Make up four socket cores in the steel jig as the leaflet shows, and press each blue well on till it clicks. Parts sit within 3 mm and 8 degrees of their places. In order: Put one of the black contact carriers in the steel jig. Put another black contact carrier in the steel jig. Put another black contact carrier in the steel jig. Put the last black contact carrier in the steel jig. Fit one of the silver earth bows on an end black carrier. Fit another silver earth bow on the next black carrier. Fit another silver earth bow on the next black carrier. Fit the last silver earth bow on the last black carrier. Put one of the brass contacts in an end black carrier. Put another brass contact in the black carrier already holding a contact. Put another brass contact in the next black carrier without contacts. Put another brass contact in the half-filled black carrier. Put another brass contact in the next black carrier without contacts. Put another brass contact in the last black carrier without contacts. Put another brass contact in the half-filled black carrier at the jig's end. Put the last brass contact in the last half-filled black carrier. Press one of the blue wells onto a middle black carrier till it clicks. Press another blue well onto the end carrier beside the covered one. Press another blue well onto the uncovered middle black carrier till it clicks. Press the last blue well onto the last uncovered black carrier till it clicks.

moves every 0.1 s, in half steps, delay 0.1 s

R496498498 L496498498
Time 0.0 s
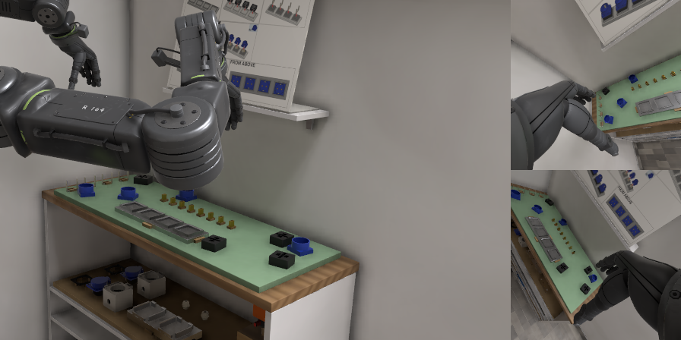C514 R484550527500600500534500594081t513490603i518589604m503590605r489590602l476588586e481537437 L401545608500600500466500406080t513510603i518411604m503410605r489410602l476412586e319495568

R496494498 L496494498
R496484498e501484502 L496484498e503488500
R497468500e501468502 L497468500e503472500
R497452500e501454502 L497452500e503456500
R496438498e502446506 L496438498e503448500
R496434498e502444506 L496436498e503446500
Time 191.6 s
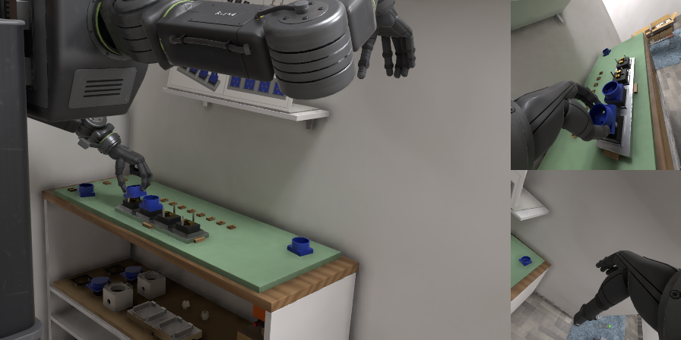C514 R554518508500600500567500574081t513490603i518589604m503590605r489590602l476588586e518505425 L429611621516598487402517509035t513485604i520437605m505438605r492465548l482466543e340542599

L500502496528502528500
L500500500520500521500
L498498499512500512500
hold
L498500499
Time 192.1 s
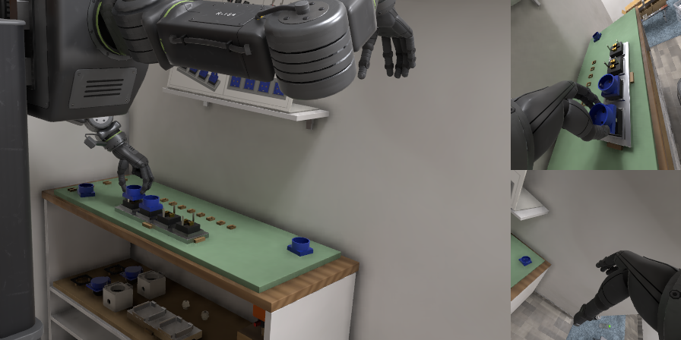C514 R554518508500600500567500574081t513490603i518589604m503590605r489590602l476588586e518505425 L429612621501600502401500511035t513485604i520437605m505438605r492465548l482466543e341539602

hold
hold
L498504499t501483496i500509498m499509497r500499499l500499499
L498510499t501481496i500510498m499510497
L498514499t501480496i499511498m499511497
L498514499m500510497r500499500
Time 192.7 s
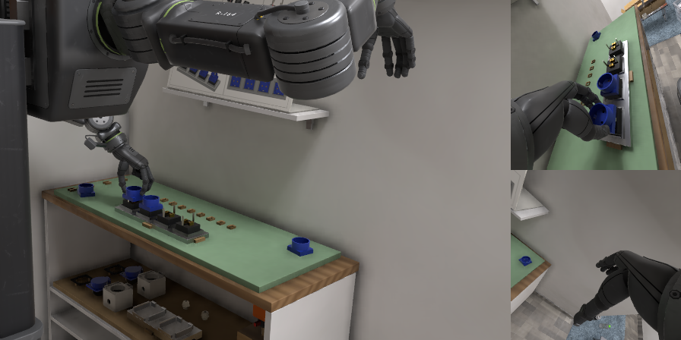C514 R554518508500600500567500574081t513490603i518589604m503590605r489590602l476588586e518505425 L428613621500600502401500511034t513485604i521438605m504438605r492465547l482465543e342539602

L498516499
L498518499i499510498
L498522499
L497526501
L497528501
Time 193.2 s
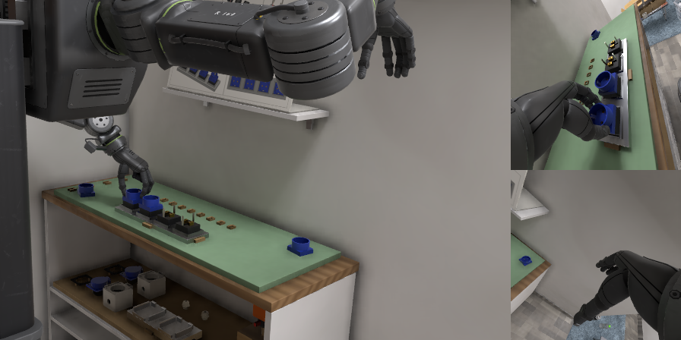C514 R554518507500600500567500574081t513490603i518589604m503590605r489590602l476588586e518505425 L429615621501600502401500511034t512485604i521439605m505439605r492464547l482465542e343541602

hold
hold
L495530501
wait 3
L496518500
L496508500
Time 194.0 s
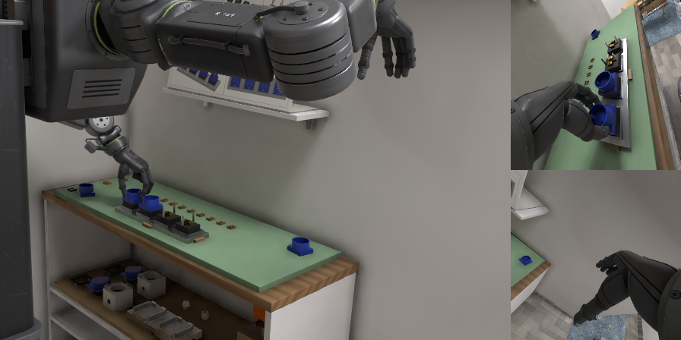C514 R554518507500600500567500574081t513490603i518589604m503590605r489590602l476588586e518505425 L429615621500600503401500511034t512486604i521439605m505440604r492464547l482465542e343541602

L497500501
L497494501
L496490500
L496490500
L498490499
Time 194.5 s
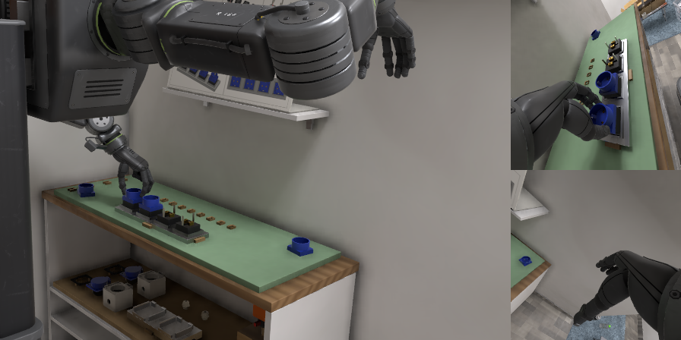C514 R554518508500600500567500574081t513490603i518589604m503590605r489590602l476588586e518505426 L428614622500600502401500511034t513485605i521438605m505439605r492464547l482465542e342540602

hold
hold
hold
L498500499
hold
L498502499
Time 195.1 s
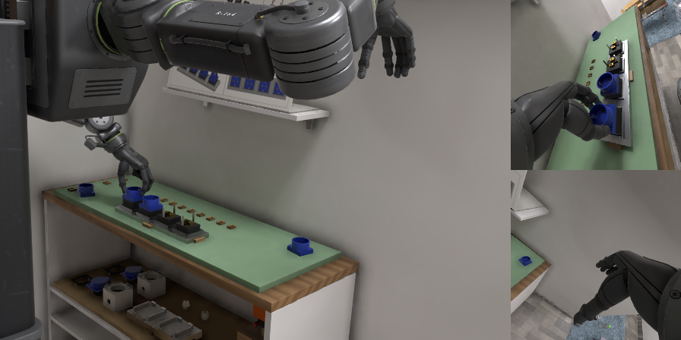C514 R554518508500600500567500574081t513490603i518589604m503590605r489590602l476588586e518505425 L429613622500600502401500511034t513485605i521438605m505439605r492464547l482465542e342539602

L498508499
L498510499t500490498i499505499m500505499
Lt501500500i500501500m500501500
Lt500501500i500499500m500499500
Lt500501500i500498500m500498500
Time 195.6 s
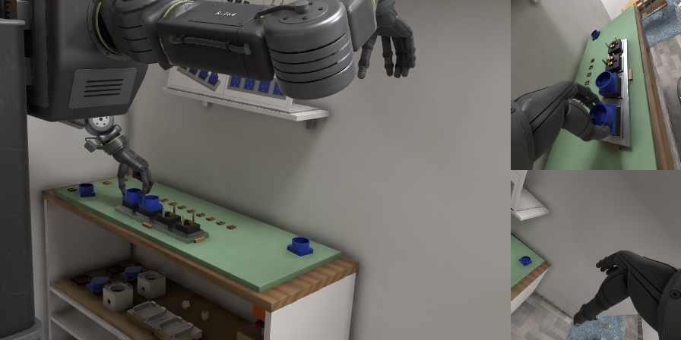C514 R554518508500600500567500574081t513490603i518589604m503590605r489590602l476588586e518505425 L429614622501600502401500511037t513487605i521437605m505438605r492464547l482465542e342540602

Lt500501500i500498500m500498500
Lt500502500i500497500m500497500
Lt500506500i500494500m500494500r500500501l500501503
Lt500504500i499495500m500494500r500502505
Li499496500r500501504l501502505
Lm501498500l501501503
L498498499r500502503
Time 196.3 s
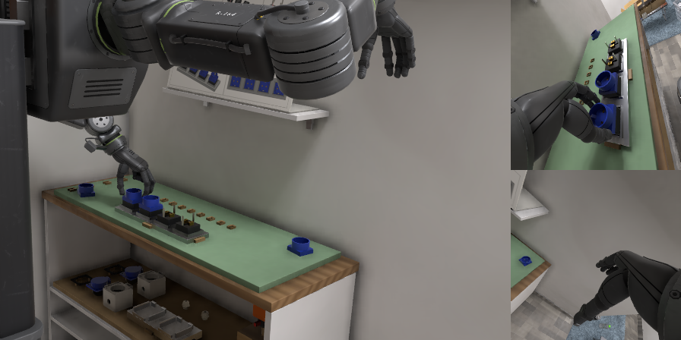C514 R554518508500600500567500574081t513490603i518589604m503590605r489590602l476588586e518505425 L428615622500600502401500511049t513492605i520430605m505430605r492465551l482467546e342540602

L498496499r500502503l500500501
L498494499l500500501
L498490499l500500501
L498482499r500499501l500500501
L498474499l500500501
L491468504500498500500l500500502
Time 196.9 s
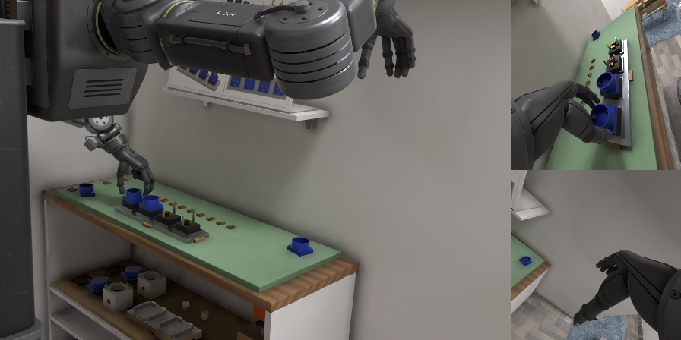C514 R554518508500600500567500574081t513490603i518589604m503590605r489590602l476588586e518505425 L428613622500600502401500511049t513492605i520430605m506430605r492467554l482467548e342539602

L479466513500496500500r500500501
L457470530500494500500
L430480552498492499500
L408494571497492501500
L393504581497492501500
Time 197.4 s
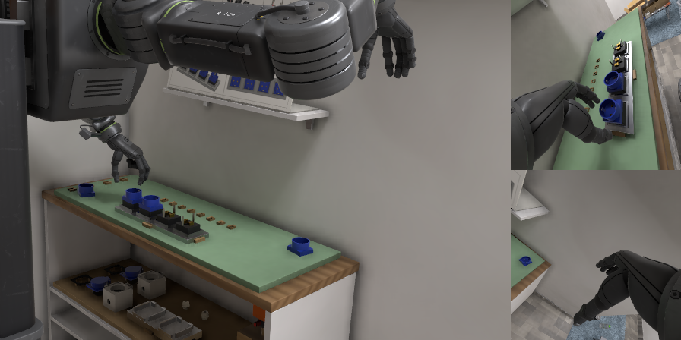C514 R554518508500600500567500574081t513490603i518589604m503590605r489590602l476588586e518505425 L423607626500600502400500508049t513492605i520430605m506430605r492467555l482467550e338532603

L388510585499492502500
L388514585500490500500
L395514580500490500500
L406518570500490500500
L424520555499492502500
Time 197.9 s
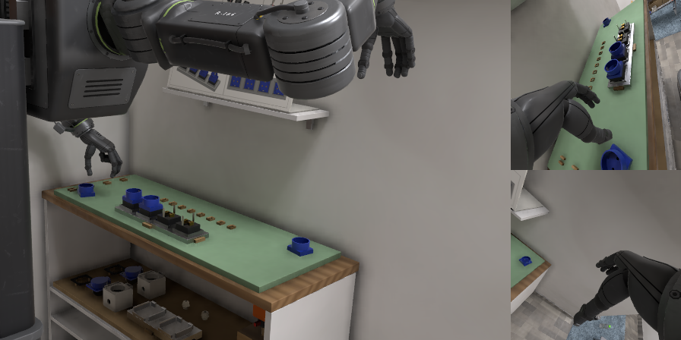C514 R554518508500600500567500574081t513490603i518589604m503590605r489590602l476588586e518505425 L400609644500600500400500502049t513492605i520430605m506430605r492467556l482467550e333525603

L446526538499492502500
L466526522
L485522510
L494514503
L498506499
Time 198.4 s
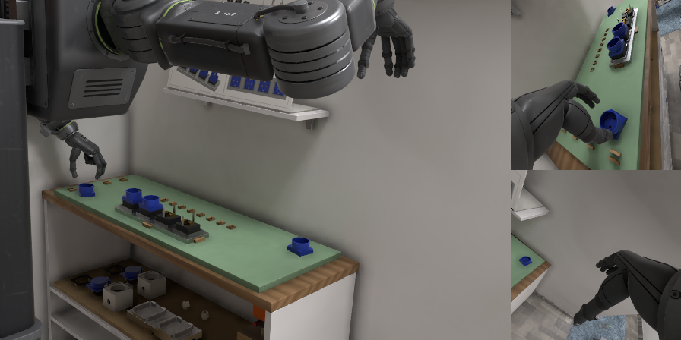C514 R554518508500600500567500574081t513490603i518589604m503590605r489590602l476588586e518505425 L389614652500600499400500497049t513492605i520430605m506430605r492467556l482467550e334530601

hold
hold
hold
Rr500499500
Ri501500500m501500500r500483501l501493503
Ri502500500r501456489l503469505
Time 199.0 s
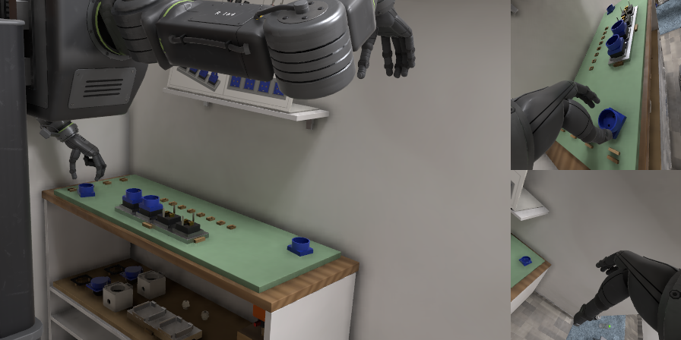C514 R554518508500600500567500574081t513490603i518589604m503590605r489589602l476588586e518505425 L389615652500600500400500497049t513492605i520430605m506430605r492467556l482467550e335531601

Rm502500500r502447464l506449489
Rr502463455l505454465
Rr501486465l504476460
Rl501496474
Rr500500496
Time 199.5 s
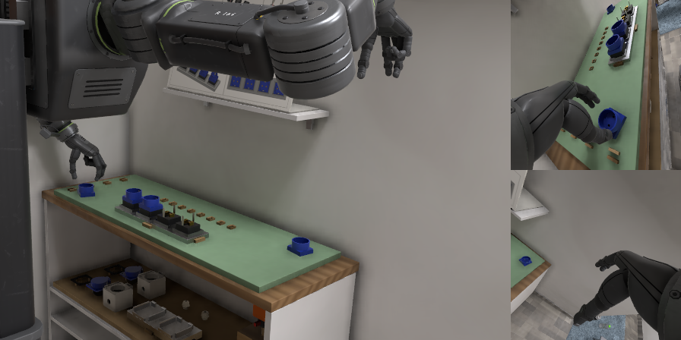C514 R554518508500600500567500574081t513490603i520589604m505590605r491534560l483532559e518505425 L389615652500600500400500497049t513492605i520430605m506430605r492467556l482467550e335531601

Rr500500498 L498502499
Rl500500499 L499514497501498498500
L499526497
L499534497
L498534499t500497500i500503500m500503500
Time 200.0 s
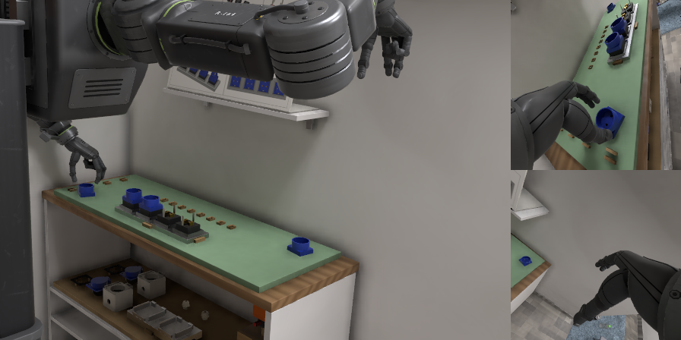C514 R554518508500600500567500574081t513489603i520589604m505590605r491533556l482533550e518505425 L389618652500600500400500496049t513492605i520430605m506430605r492467556l482467550e335532600

L501526498t500495500i500505500m500505500
L499518497i500505500
Lt500495500i500505500m500505500
L498502499t500496500i500505500m500505500
Lt500496500i500505500m500505500
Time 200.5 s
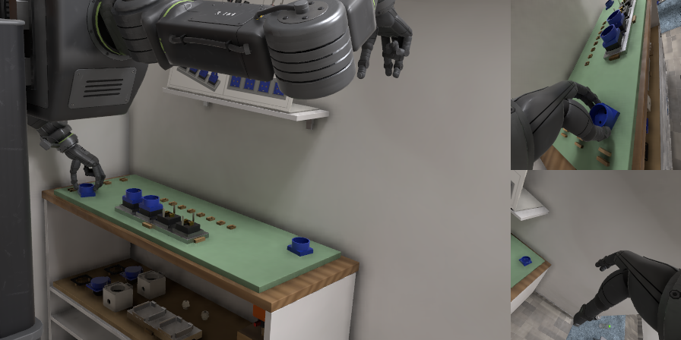C514 R554518508500600500567500574081t513489603i520589604m505590605r491533555l482533550e518505425 L389622652500600500400500496040t513488605i520435605m506435605r492467556l482467550e337537600

Lt500499500i500501500m500501500
Lt500494499i499501500m500502499r500500499l500500499
Lt500489498i499503499m500503498r500500498l501500498
L499496497t501487498i499505499m500505498r500500497
L499490497l501500498
L498480499t501488498i500507499m499507499r500500498l501500498
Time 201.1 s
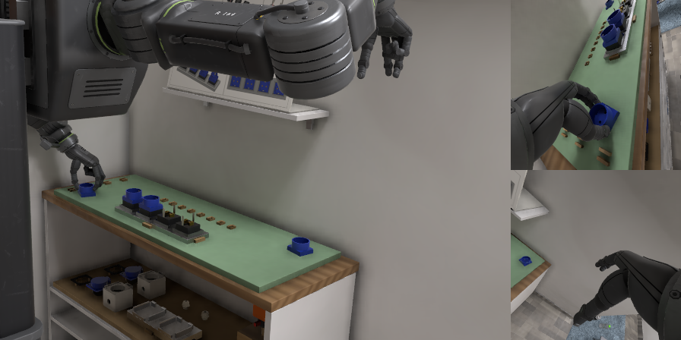C514 R554518508500600500567500574081t513489603i520589604m505590605r491533555l482533550e518505425 L389622652500600500400500496036t513485604i520437605m506437605r492467554l482467549e337537600

L498468499r500500498e488468509
L503458495500498500500r500500498l500500498
L514450485497494498500
L535450467495492497500r500500498l500500498
L561450447492488493500
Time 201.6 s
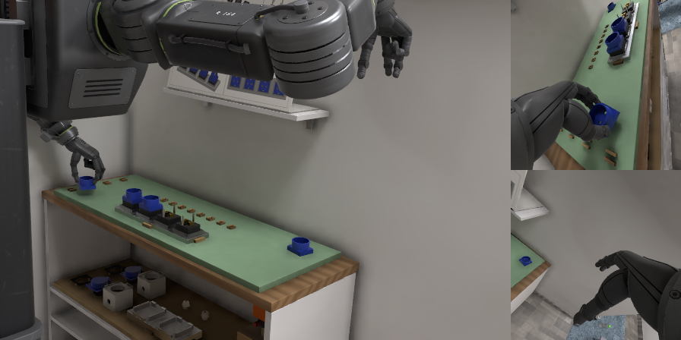C514 R554518508500600500567500574081t513489603i520589604m505590605r491533555l482533550e518505425 L390616652500600500400500495035t513485604i520437605m505438605r492467551l483467546e334530601

L582458430492488493500r499500498l500500498
L597466417491486492500
L604474413491486492500
L606478409492486491500
L607480407492488491500t500488498r500499499l500499499
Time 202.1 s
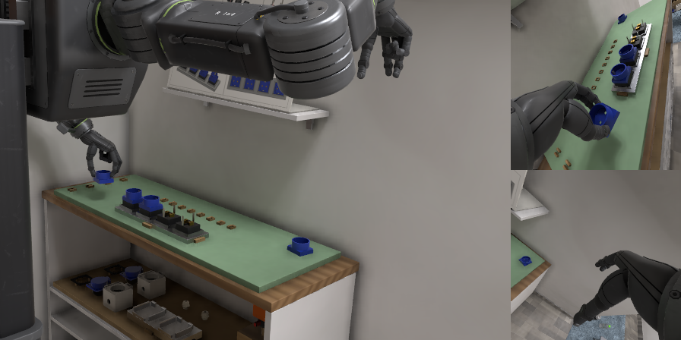C514 R554518508500600500567500574081t513489603i520589604m505590605r491533555l482533550e518505426 L406608638504600495401503485035t513485604i520437605m505438605r492467549l482467544e333522603

L608482406492488491500
L608484406491486492500
L607484407492486493500
L607484412492484493500
L604484413493484492500i499507499m501506498r500499500l500499500
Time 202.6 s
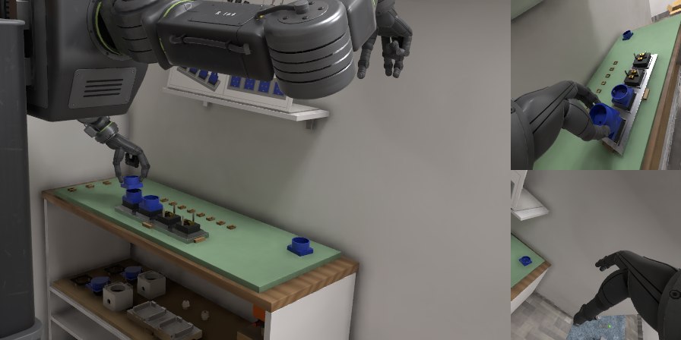C514 R554518508500600500567500574081t513489603i520589604m505590605r491533555l482533550e518505425 L429604618510599489403507476035t513485604i520437605m505438605r492466548l482466543e337532602

L598488418493484492500
L587492426493486492500
L570502439492486493500
L551514456494488494500r500499499
L531520471496492495500
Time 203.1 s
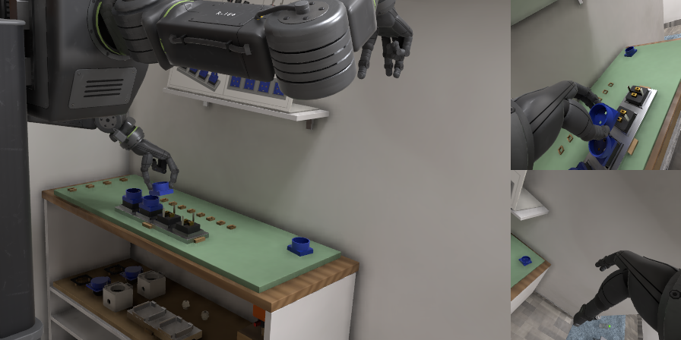C514 R554518508500600500567500574081t513489603i520589604m505590605r491533555l482533550e518505425 L450602602516598485407510465035t512485604i520438605m506438605r492465548l482465543e347553594

L514520485498496496500
L503516495
L498512499
hold
hold
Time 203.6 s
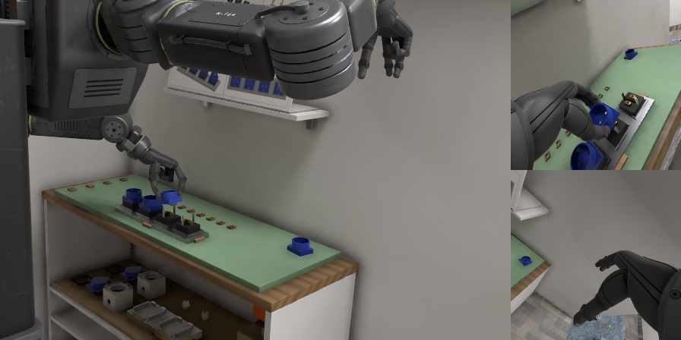C514 R554518508500600500567500574081t513489603i520589604m505590605r491533555l482533550e518505425 L454606598519597484408511461035t512485604i520438605m506438605r492464547l482465543e350559589

hold
hold
Lt502488498r500499500
hold
hold
L496510500
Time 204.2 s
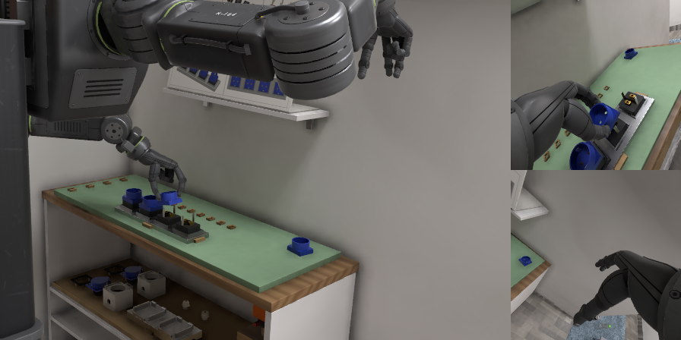C514 R554518508500600500567500574081t513489603i520589604m505590605r491533555l482533550e518505425 L454607598519597484408512461035t513486604i520438605m506438605r492464547l482465543e350559589

L496522500498498499500
L496524500
L498520499
L500510496500500500500
L503506495
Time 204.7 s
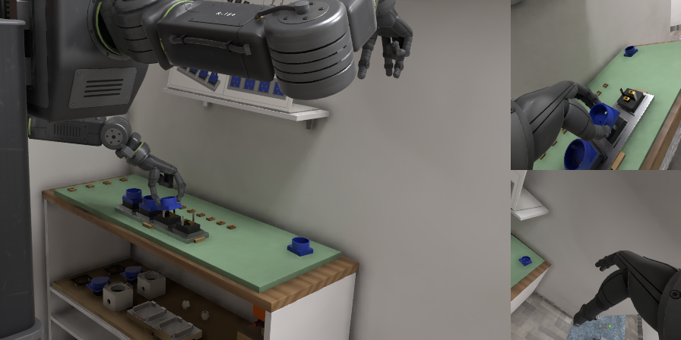C514 R554518508500600500567500574081t513489603i520589604m505590605r491533555l482533550e518505425 L454610598519597483409512461035t513486604i520438605m506438605r492464547l482465543e350560588

L504502493
L505500491502500501500
L504502493508500509500
L504502493517500519500
L502504497525500528500
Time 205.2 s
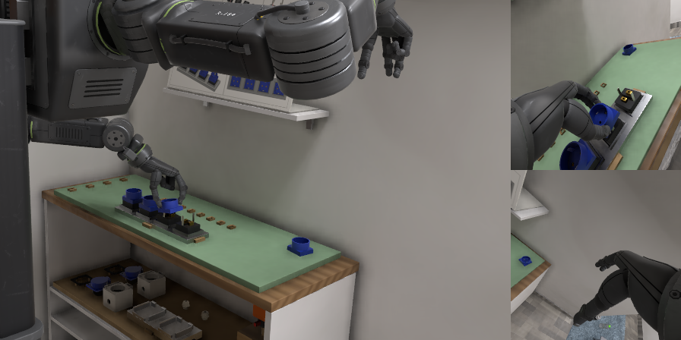C514 R554518508500600500567500574081t513489603i520589604m505590605r491533555l482533550e518505425 L455611597517598486408510461035t513486604i520438605m506438605r492464547l482465543e352561587

L501504498527500530500
L500502500522500522500
L498500499
hold
hold
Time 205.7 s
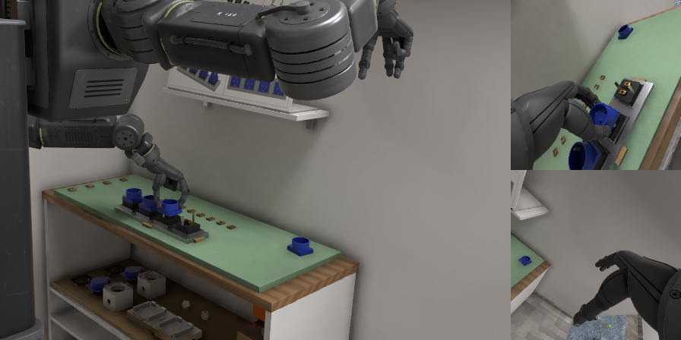C514 R555518508500600500567500574081t513489603i520589604m505590605r491533555l482533550e518505425 L455612597501600500408501462035t513486604i520438605m506438605r492464547l482465543e358565586

hold
hold
L498504499t500485498i499507499
L497508501t500480496i498510498m499508498
L497512501
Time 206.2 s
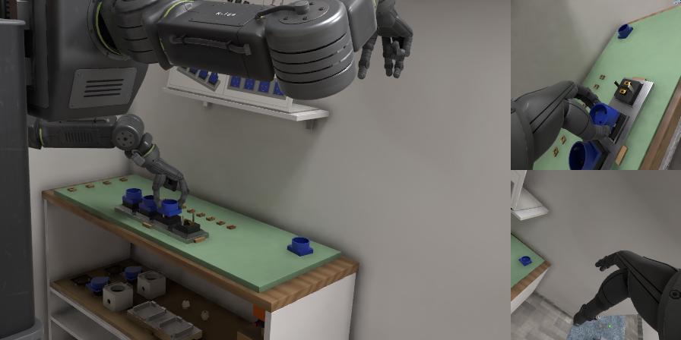C514 R555518508500600500567500574081t513489603i520589604m505590605r491533555l482533550e518505425 L455612597501600500408501462035t513485605i520438605m506438605r492464547l482465543e358565585

L497514501t501479495i499511498m499510498
L498516499
L498518499
L498522499
L497524501
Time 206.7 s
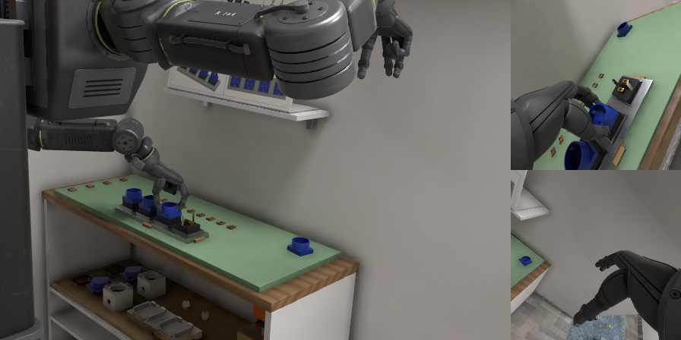C514 R554518508500600500567500574081t513489603i520589604m505590605r491533555l482533550e518505425 L455614597501600501408501462034t512485604i521438605m505438605r492464547l482465543e358566585

L497526501
L496526500
hold
hold
L495516501
L495508501
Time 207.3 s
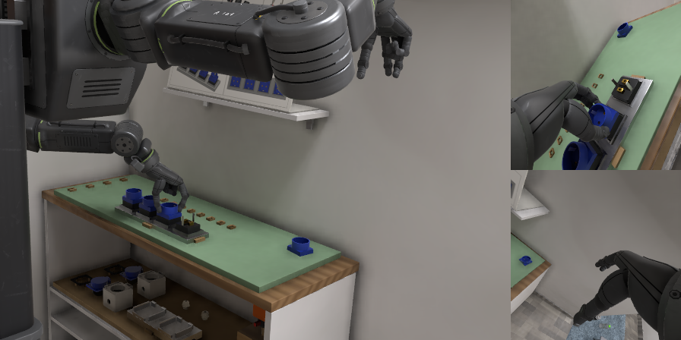C514 R554518507500600500567500574081t513489603i520589604m505590605r491533555l482533550e518505425 L455615597503600501408503462034t511486604i520439605m505439605r492464547l482465543e358566584

L496500500
L497494501
L497492501
L497490501
hold
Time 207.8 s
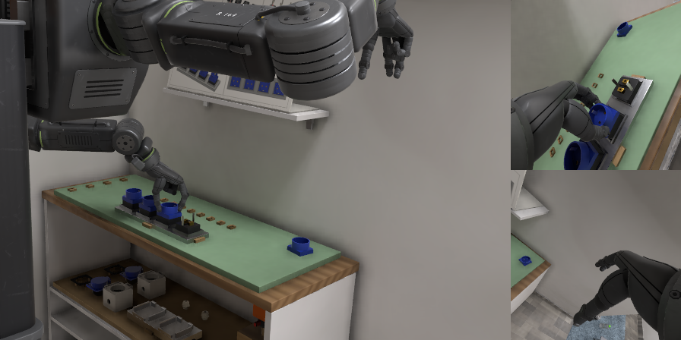C514 R555518508500600500567500574081t513489603i520589604m505590605r491533555l482533550e518505426 L455614597501600500408501462034t512485604i521439605m505439605r492464547l482465543e358566585

hold
Lm500510497
hold
hold
L498502499
L497504498t501484497i499508498m500508497
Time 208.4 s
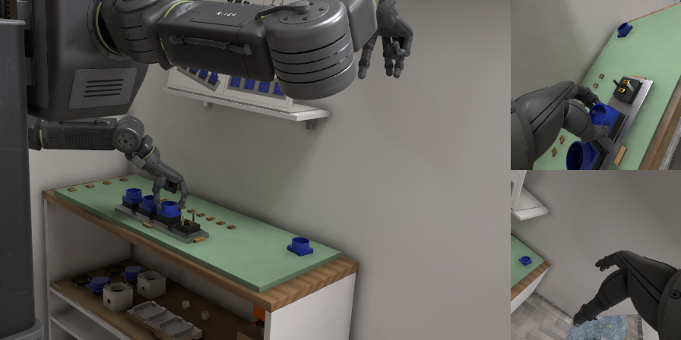C514 R555518508500600500567500574081t513489603i520589604m505590605r491533555l482533550e518505425 L455613597501600500408501462034t512485604i521439605m505439606r492464547l482465543e358566585

L497504498t500495499i500503499m500503499
Lt500501500i500499500m500499500
L497500501t500501500i500498500m500499500
Lt500501500i500498500m500498500
Lt500502500i500498500m500498500
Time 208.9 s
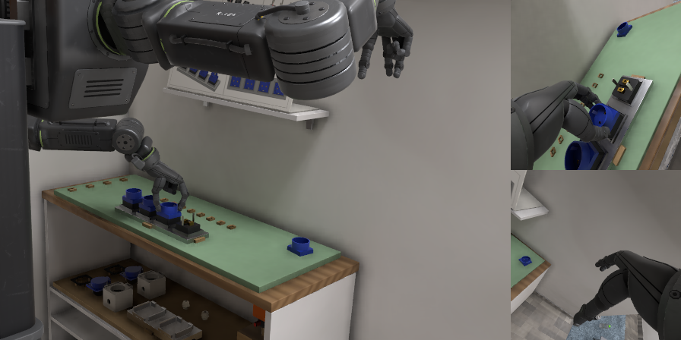C514 R555518508500600500567500574081t513489603i520589604m505590605r491533555l482533550e518505425 L455614597501600500408501462038t512488604i521437605m505437606r492464547l482465543e358566585

Lt500505500i500494500m500493500r500501501l500500501
Li499494500r500500503l500501503
Lt501503500r500502505
Lm501498500r500501503l501502504
Lt501500500r500502503l501501503
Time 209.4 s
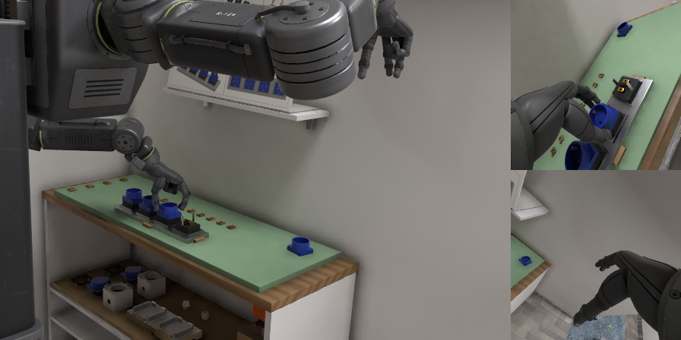C514 R555518508500600500567500574081t513489603i520589604m505590605r491533555l482533550e518505425 L455614597501600500408501462049t512492604i520431605m505430605r492464550l481466545e358566585

L498498499r500502503l500500502
L498496499r500501503l500500501
L498492499l500500501
L497486501r500499502l501501502
L497478501l500500501
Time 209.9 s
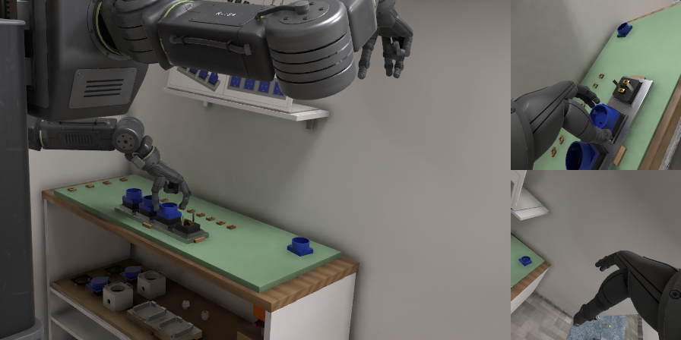C514 R555518508500600500567500574081t513489603i520589604m505590605r491533555l482533550e518505425 L455613597501600500408501462049t513492604i520430605m506430605r492467554l482467549e358566585

L495472501l500500501
L483466506499496497500
L466462515501492494500
L436464530503486490500
L410470543504484489500
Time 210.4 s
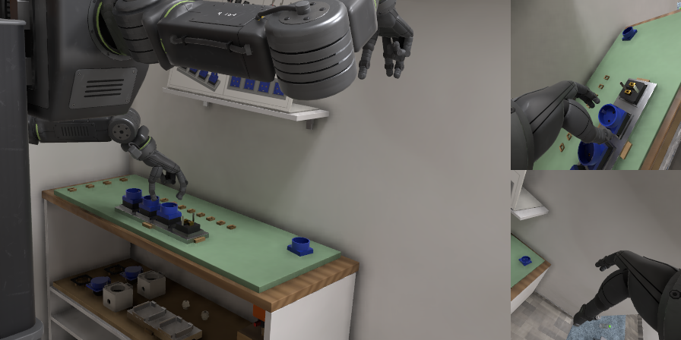C514 R555518508500600500567500574081t513489603i520589604m505590605r491533555l482533550e518505425 L452607599503600501409503459049t513492604i520430605m506430605r492466556l482467550e355564586

L393478553505482487500
L387482555505482487500
L396486551505480487500
L407488545505480487500
L423492536505480487500
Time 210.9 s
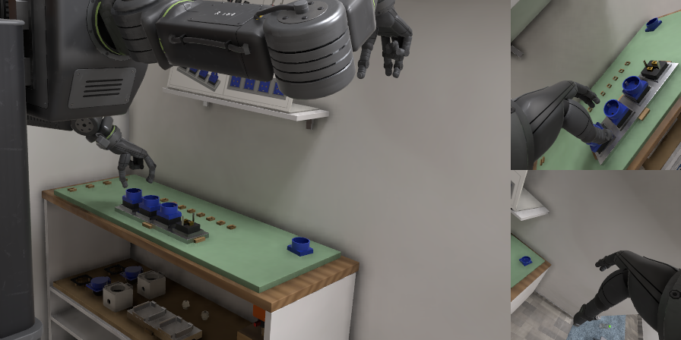C514 R554518508500600500567500574081t513489603i520589604m505590605r491533555l482533550e518505425 L431602609512599505416513448049t513492604i520430605m506430605r492466556l482467550e335549586

L439494529505482487500
L456496520504482489500
L467498513505484491500
hold
L489500503
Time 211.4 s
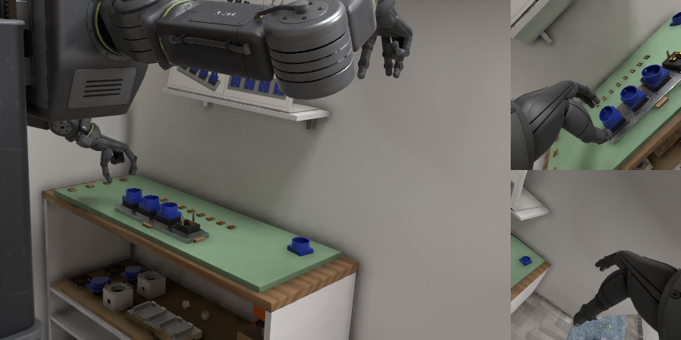C514 R554518508500600500567500574081t513489603i520589604m505590605r491533555l482533550e518505425 L421601615520598510424521438049t513492604i520430605m506430605r492466556l482467550e325542578

hold
hold
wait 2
R499500497
R503508490500502500500
R514522480498506499500
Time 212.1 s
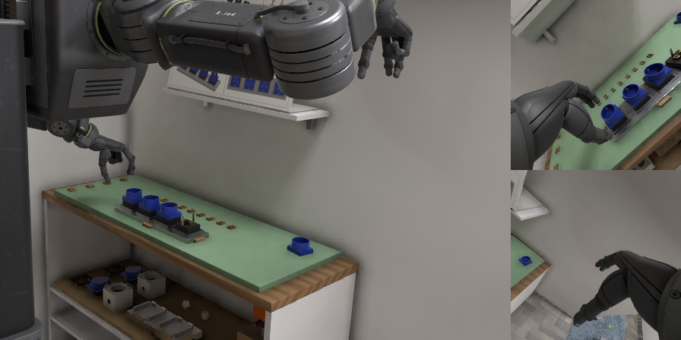C514 R554518508500600500567500574081t513489603i520589604m505590605r491533555l482533550e518505425 L420601615520597511425522437049t513492604i520430605m506430605r492466556l482467550e325542576

R523542465498512496500e480526486
R531564451496516495500e471542478
R534588441494518494500e461560472
R531614435493518496500e452574475
R522638439494516499500e447590480
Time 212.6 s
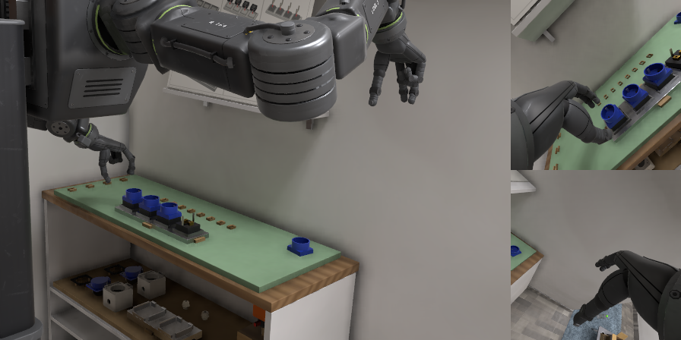C514 R560530499502600497574500567081t513489603i520589604m505590605r491533555l482533550e513511422 L420601615520597511425522437049t513492604i520430605m506430605r492466556l482467550e325542576

R506660450495512501500e438608487
R486678476496506502500e436622502
R462686510498498503500e435632520
R438686552502488504500e435638541
R414674596506480501500e437640560
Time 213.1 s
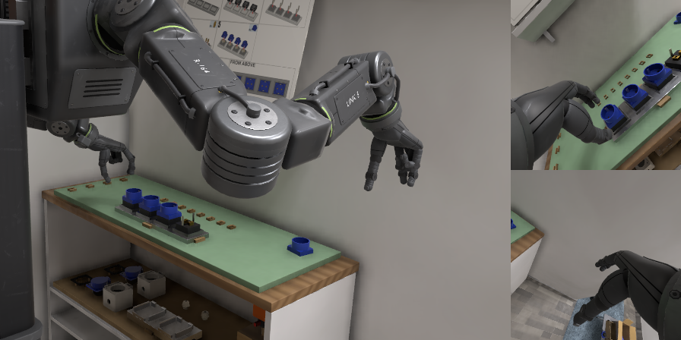C514 R560566493500600494578504563081t513489603i520589604m505590605r491533555l482533550e501533420 L420601615520597511425522437049t513492604i520430605m506430605r492466556l482467550e325542576

R394652638512470500500e441636581
R379620672516464496500e446626596
R369582692520460493500e451610608
R364546698525458489500e456594611
R366514690526458487500e463576608
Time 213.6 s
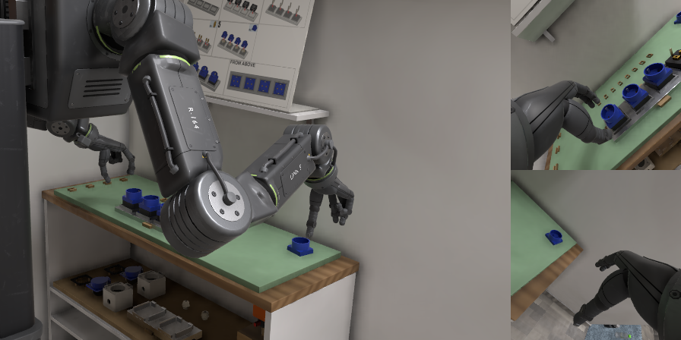C514 R537594524502600503561497579081t513489603i520589604m505590605r491533555l482533550e489561437 L420601615520597511425522437049t513492604i520430605m506430605r492466556l482467550e325542576

R375490670527460486500
R391476643524466486500
R413472609520474489500
R440476571516482493500
R466484538509490496500
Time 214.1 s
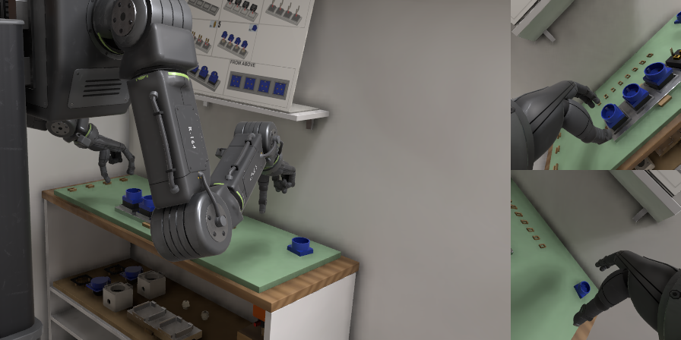C514 R514591557509598520539478590081t513489603i520589604m505590605r491533555l482533550e483573457 L420601615520597511425522437049t513492604i520430605m506430605r492466556l482467550e325542576

hold
hold
hold
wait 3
R500500496
hold
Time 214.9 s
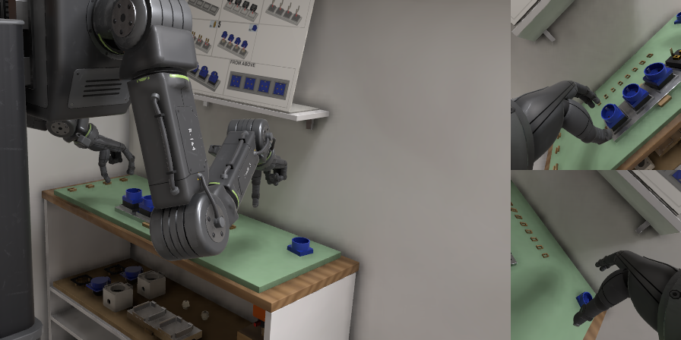C514 R511590561509597523536475590081t513489603i520589604m505590605r491533555l482533550e482574460 L420601615520597511425522437049t513492604i520430605m506430605r492466556l482467550e325542576

hold
hold
R512510503497496501500t500503501i500494501m500497500
R526522511492494502500t500509501i500488501m500491500
R545540522486490504500t500512501i500486501m500488500
R562552532484490504500t500511500i500488500m500488500
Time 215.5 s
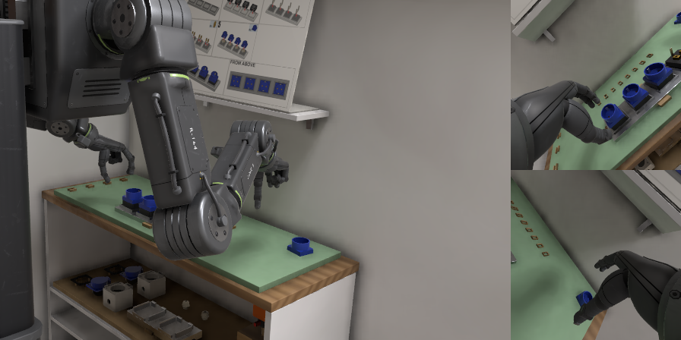C514 R513592561508597521535477591080t513492604i520583605m505586605r491533555l482533550e484574461 L420601615520597511425522437049t513492604i520430605m506430605r492466556l482467550e325542576

R576564537483488506500t500511500i500496500m500488500
R581570540483488506500t500505500i500496500m500495500
R576570537483488506500t500505500m500495500
R565562531483488506500t500508500i500496500l500500499
R547552523484490504500t500502500i500499500m500498500
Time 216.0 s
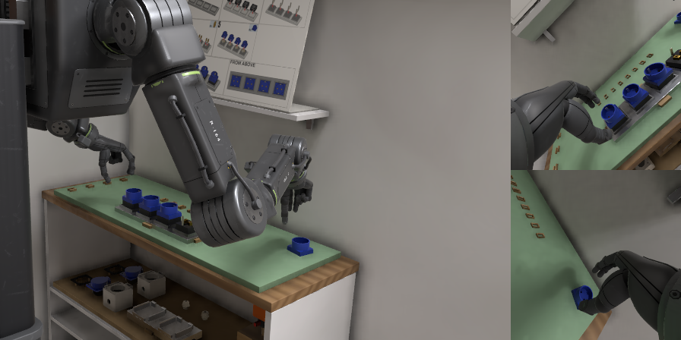C514 R527605569503600509527491596053t513506605i520571606m505572605r491533555l482533550e497571472 L420601615520597511425522437049t513492604i520430605m506430605r492466556l482467550e325542576

R530542515486492504500t500507500i500496500m500496500
R515530506t500498500i500501500m500500499l501500500
R506518501i500501500m500501500
R501508498m500502500
hold
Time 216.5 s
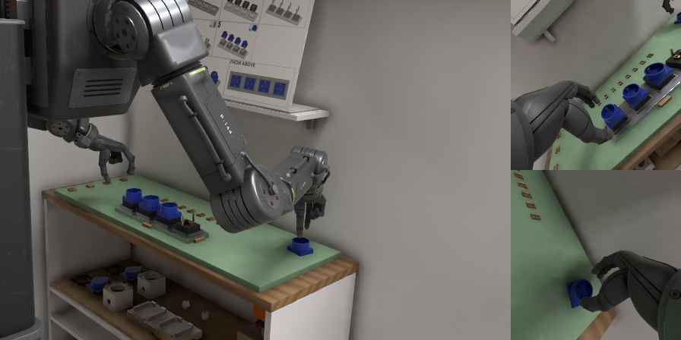C514 R534614572500600500522500597046t513511605i520569606m505569605r491533555l482533550e502569480 L420601615520597511425522437049t513492604i520430605m506430605r492466556l482467550e325542576

hold
hold
R498514499500498500500
R498528499
R498538499
